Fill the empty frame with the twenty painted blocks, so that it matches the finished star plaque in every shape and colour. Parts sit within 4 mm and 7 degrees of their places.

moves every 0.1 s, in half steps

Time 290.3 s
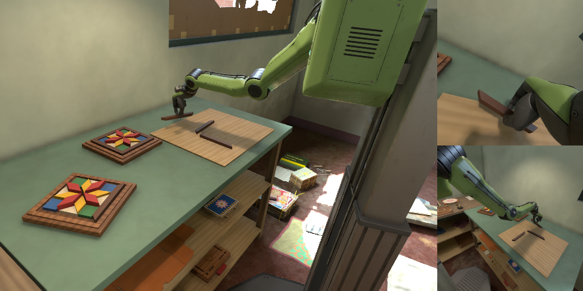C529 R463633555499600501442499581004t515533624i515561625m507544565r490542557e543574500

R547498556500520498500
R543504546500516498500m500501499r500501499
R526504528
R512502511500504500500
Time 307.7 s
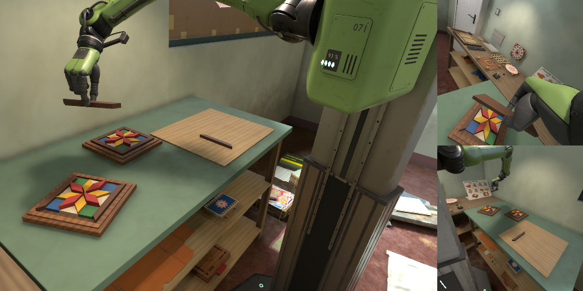C529 R418578432505599491484492402005t515532624i516559626m507545563r490543556e475495474

hold
hold
hold
R500502500
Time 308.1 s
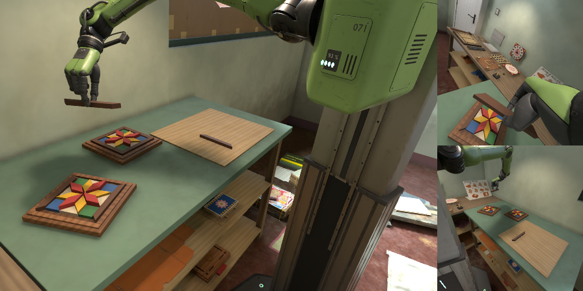C529 R418578432505599491484492402006t516531624i516559626m507545563r490543556e476495475

R500510500e500510500
R500522500e500524500
R500534500e500536500
R499542498e500540500
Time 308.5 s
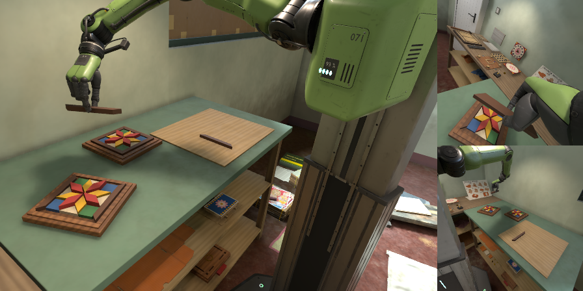C529 R418583432505599491484492402006t516531624i516559626m507545563r490543556e476499475

R500552500e500546500
R500560500e500550500
R500554500e500550500
R499550498e500546500
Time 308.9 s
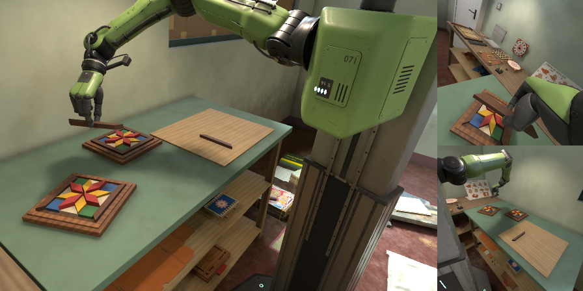C529 R418595432505600491483492402006t516531624i516559626m507545563r490543556e476509475

R497546499e500546500
R497550499e500548500
R497548499e500546500
R499548498e500546500
